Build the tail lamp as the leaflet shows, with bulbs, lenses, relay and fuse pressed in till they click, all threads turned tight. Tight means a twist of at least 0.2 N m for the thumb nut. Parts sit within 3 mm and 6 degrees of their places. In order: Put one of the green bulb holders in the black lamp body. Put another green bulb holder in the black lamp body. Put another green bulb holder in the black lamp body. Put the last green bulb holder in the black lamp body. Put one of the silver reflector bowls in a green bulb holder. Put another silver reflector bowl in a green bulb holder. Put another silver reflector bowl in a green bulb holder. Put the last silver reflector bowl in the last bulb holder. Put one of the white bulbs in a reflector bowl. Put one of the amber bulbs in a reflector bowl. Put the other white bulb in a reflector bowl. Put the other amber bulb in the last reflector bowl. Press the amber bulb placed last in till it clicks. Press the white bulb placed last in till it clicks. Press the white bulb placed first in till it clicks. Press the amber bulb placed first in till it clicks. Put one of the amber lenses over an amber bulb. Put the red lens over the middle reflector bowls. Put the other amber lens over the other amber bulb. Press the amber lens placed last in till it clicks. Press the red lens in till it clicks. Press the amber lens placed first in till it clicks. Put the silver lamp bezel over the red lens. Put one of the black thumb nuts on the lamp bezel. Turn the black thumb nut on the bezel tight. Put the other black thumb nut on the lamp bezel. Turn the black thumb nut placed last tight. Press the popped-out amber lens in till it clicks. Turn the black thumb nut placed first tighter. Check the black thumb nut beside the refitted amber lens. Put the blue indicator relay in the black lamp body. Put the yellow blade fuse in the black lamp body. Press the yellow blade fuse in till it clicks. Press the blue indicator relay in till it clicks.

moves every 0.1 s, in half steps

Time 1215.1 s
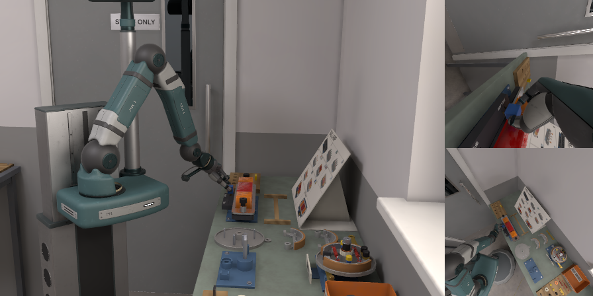C513 R505645695567574493510500600010t514531624i515565625m506545562e441524643

R500510500t505523492
R500512500
hold
hold
R500504500
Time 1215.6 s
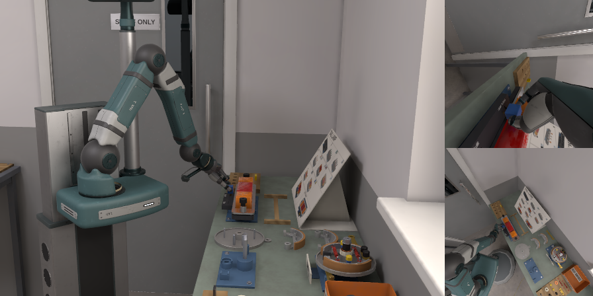C513 R505645695567574493510500600010t514531624i515565625m506545562e441524643

R500498500
R500492500
R500488500
R498490500
hold
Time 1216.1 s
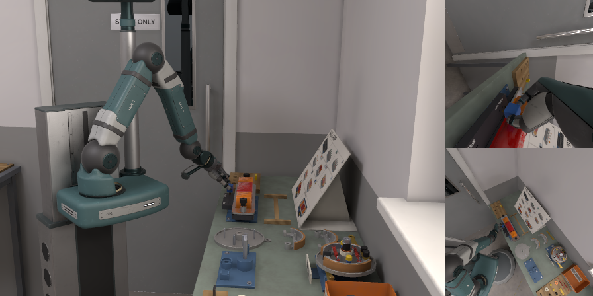C513 R504643695566574493510501600010t517530624i515565625m506545562e440523642

hold
hold
R500500500498498498500
R498502500496496497500
R496502499494494497500
R496502499494494497500
